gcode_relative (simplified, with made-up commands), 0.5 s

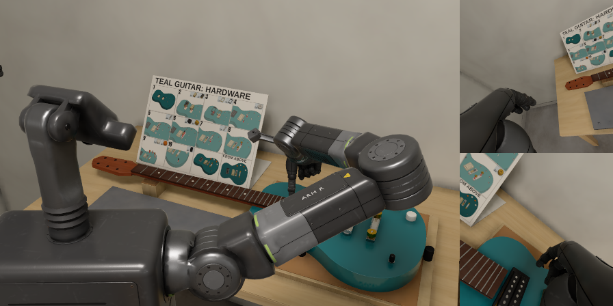R 461 -417 135, 0 0 -100, 91 -41 0, 49, tips 15 3 125, 15 90 126, 7 43 75, -10 40 66, -22 39 59. L 389 268 460, 1 -1 -100, -100 0 -1, 96, tips 15 12 123, 21 -106 124, 4 -106 125, -13 -107 122, -28 -104 102. Base. Camera -529 -263 817, 86 2 -51, 1 -100 -2

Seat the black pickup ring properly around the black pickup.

T1 G91 G1 X-45.8 Y-11.4 Z77.4 A0.0 B0.0 C0.0 S48.4
T2 G91 G1 X-0.5 Y0.2 Z0.1
